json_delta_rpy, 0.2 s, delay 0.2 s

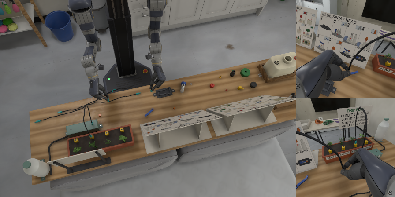R 483 -186 983, 36 51 -78, 82 -58 0, 0, tips 15 39 125, 16 54 126, 6 45 63, -10 43 56, -22 42 51. L 483 95 981, 40 -58 -71, -82 -57 0, 0, tips 15 -39 125, 16 -55 126, 6 -45 63, -10 -43 56, -22 -42 51. Base. Camera 1086 -92 2206, -40 11 -91, 24 97 1

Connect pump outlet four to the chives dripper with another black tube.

{"right": {"position": {"x": 0.0, "y": -1.4, "z": -0.3}, "rotation": {"roll": 0.1, "pitch": 0.0, "yaw": 0.0}}, "left": {"position": {"x": 0.0, "y": -1.4, "z": 0.1}, "rotation": {"roll": 0.1, "pitch": 0.0, "yaw": 0.0}}, "base": {"forward": 0.0, "left": -51.5, "turn_left": 0.0}}
